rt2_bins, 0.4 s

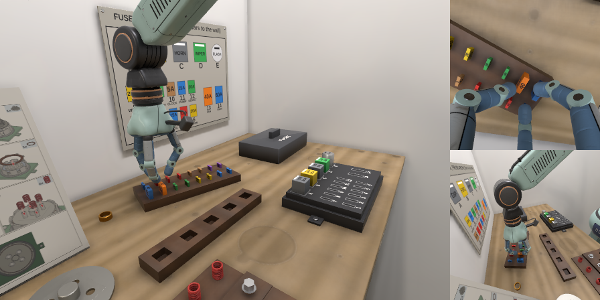R 604 -63 72, 0 0 -100, 51 86 0, 27, tips 0 -21 146, 19 10 146, -19 11 147. Base. Camera 241 308 282, 44 -84 -31, -89 -45 -4

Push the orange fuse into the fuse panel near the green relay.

0 128 128 117 128 128 128 206 128 128 128 128 128 128 128 128 128 128 128 128
